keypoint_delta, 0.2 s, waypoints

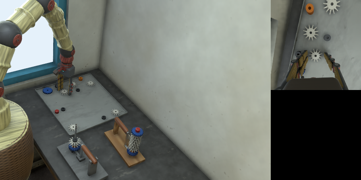R -210 1269 1521, -1 100 -1, 84 0 -54, 64. Base. Camera 1295, 11 62 78, 99 -17 0

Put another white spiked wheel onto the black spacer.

R500502500500500500501500500 B500500500
